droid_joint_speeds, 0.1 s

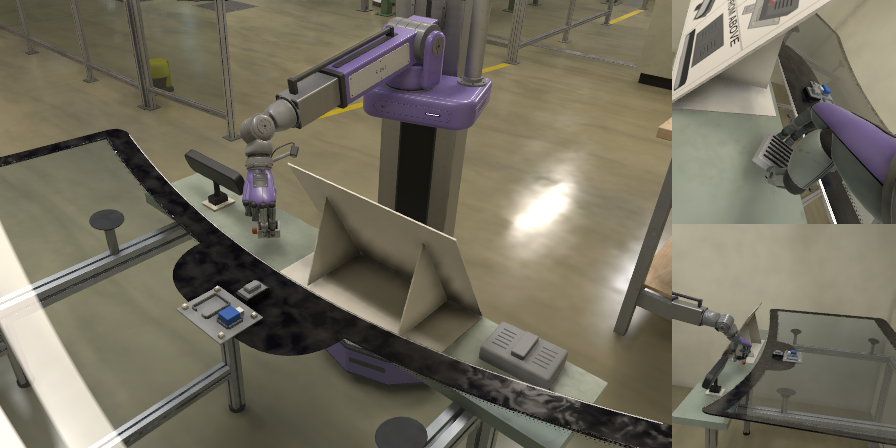R joints 18 81 129 32 -59 -61, 710 -114 64, 0 -1 -100, 85 52 0, 38, tips 15 16 122, 23 69 123, 6 69 123, -8 28 65, -17 31 57. Torso joints 702. Base. Camera 1721 529 808, -77 -36 -53, -42 91 1

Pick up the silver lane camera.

[-0.01, 0.15, 0.194, 0.16, -0.64, -0.76, 0.75, 0.000, 0.001, -0.010, -0.001, -0.010, 0.000, 0.000, 0.000, 0.000, 0.000, 0.000, 0.000, 0.000, 0.000, 0.000, 0.000, 0.000, 0.000, 0.00]
